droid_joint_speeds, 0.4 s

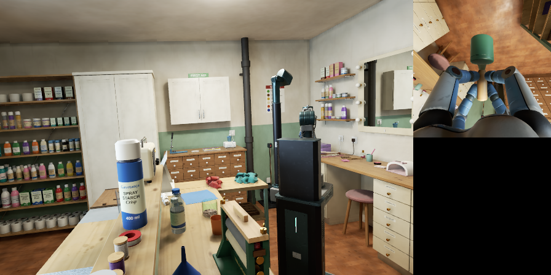R joints -23 7 -25 114 -4 69 -63, 502 161 289, 35 13 -93, 9 98 17, 23, tips 0 -20 155, 20 0 156, 0 21 156, -21 0 156. Torso joints 588. Base. Camera -1461 -461 564, 75 65 -10, 65 -76 -6

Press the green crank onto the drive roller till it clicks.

[-0.01, 0.00, 0.00, 0.01, 0.01, -0.01, 0.00, 0.95, 0.000, 0.000, 0.000, 0.003, 0.000, 0.000, 0.000, 0.000, 0.000, 0.000, 0.000, 0.000, 0.000, -0.036, -0.003, 0.392]
